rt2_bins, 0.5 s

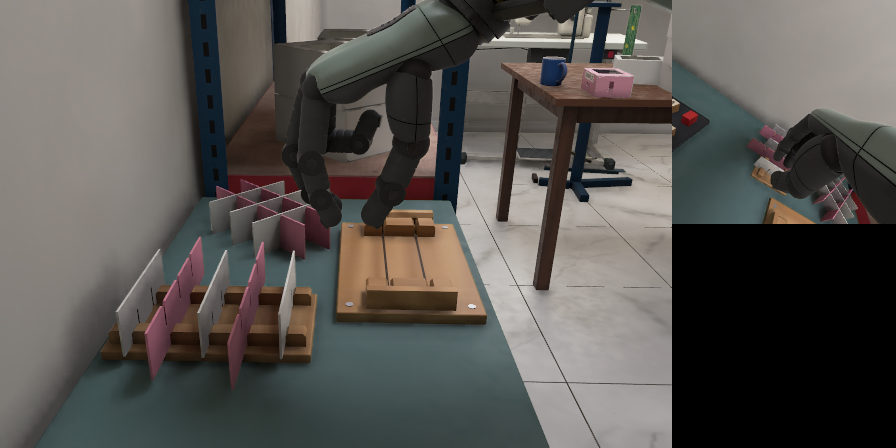R 602 113 972, 10 1 -99, 99 3 10, 15, tips 20 37 149, 31 71 150, 8 72 150, -13 49 80. Base. Camera 573 565 1147, 8 -92 -39, -100 -9 0

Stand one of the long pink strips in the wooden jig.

0 156 126 112 127 120 130 253 129 136 125 127 123 126 128 124 126 127 128 126 128 128 128
